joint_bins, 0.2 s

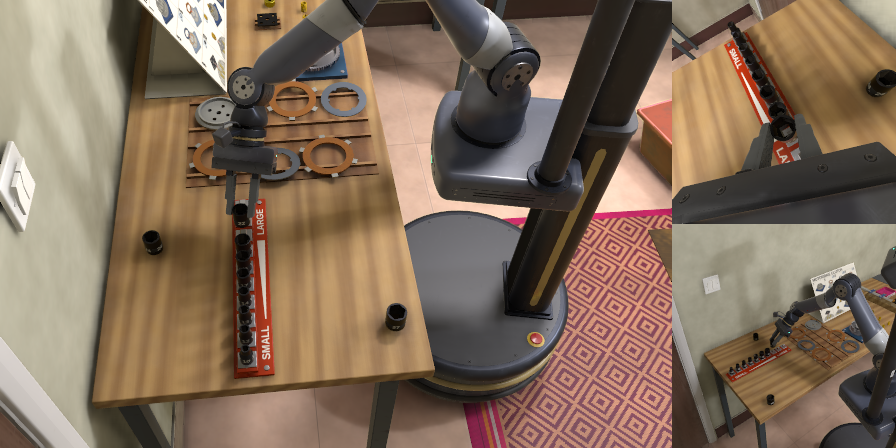R joints -24 48 77 51 48 82, 542 355 95, 2 65 -76, 100 -3 1, 29. Torso joints 512. Base. Camera 280 1109 1045, 7 -61 -79, -99 -12 1

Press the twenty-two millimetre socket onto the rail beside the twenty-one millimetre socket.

128 133 129 132 125 122 2 128 128 128 128
